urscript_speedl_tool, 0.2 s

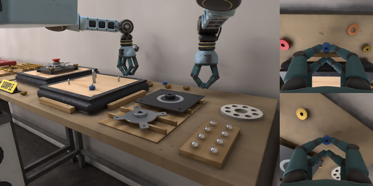R 245 209 758, 1 100 1, 99 -1 -12, 15, tips 19 -15 130, 19 16 131, -19 6 127, -19 -7 127. L -66 202 997, 0 100 1, 80 0 -60, 16, tips 19 15 130, 19 -16 130, -19 -6 127, -19 6 127. Base. Camera 255, -1 30 95, 100 3 0

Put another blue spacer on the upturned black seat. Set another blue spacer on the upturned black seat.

speedl(in_tool([-0.055, -0.235, -0.108, 0.01, -0.03, -0.04]), a=5) # right
rq_move(254) # right
set_thumb([0.000, 0.000, 0.000]) # right
set_index([0.000, 0.000, 0.000]) # right
set_middle([0.000, 0.000, 0.000]) # right
set_ring([0.000, 0.000, 0.000]) # right
speedl(in_tool([-0.182, 0.044, -0.173, 0.00, 0.00, 0.00]), a=5) # left
rq_move(253) # left
set_thumb([0.000, 0.000, 0.000]) # left
set_index([0.000, 0.000, 0.000]) # left
set_middle([0.000, 0.000, 0.000]) # left
set_ring([0.000, 0.000, 0.000]) # left
set_base([0.000, 0.000, 0.00])
